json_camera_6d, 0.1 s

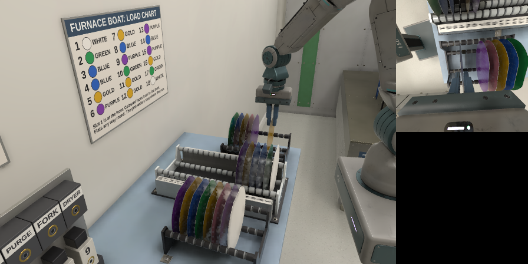R 254 -35 1001, 5 90 44, -92 -13 36, 8. Base. Camera 572, -5 -90 -44
{"arm": {"position": [0.254, -0.035, 1.001], "rotation": [-0.380, 0.421, -0.824, -0.924, -0.127, 0.361], "gripper": 0.008}, "base": [0.000, 0.000, 0.000]}

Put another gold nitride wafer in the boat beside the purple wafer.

{"arm": {"position": [0.254, -0.035, 1.001], "rotation": [-0.380, 0.421, -0.824, -0.924, -0.127, 0.361], "gripper": 0.000}, "base": [0.000, 0.000, 0.000]}
